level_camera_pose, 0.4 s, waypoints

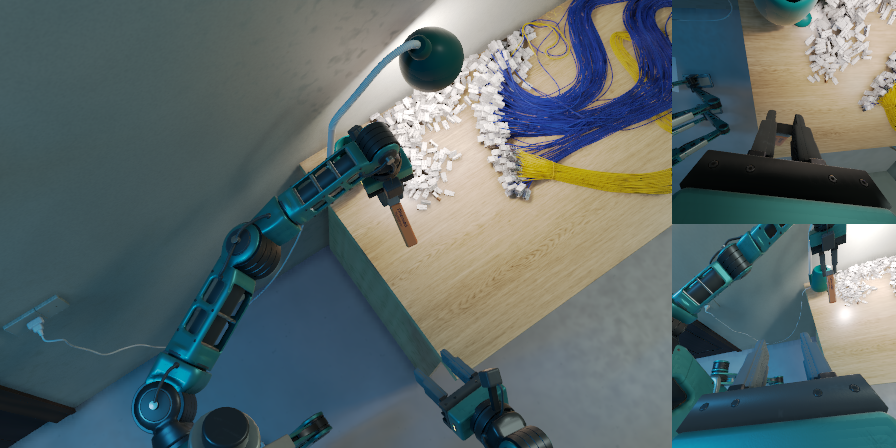R 159 1161 187, -52 54 66, 81 9 57, 46. L 106 1292 554, 17 98 -4, 90 -14 40, 24. Camera 1496, 0 93 36, 100 0 0
R540790297448554566581509557046 L526823389517598496590486540024

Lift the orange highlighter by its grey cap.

R547804317456560567583499556046 L532827378530591470587486547000
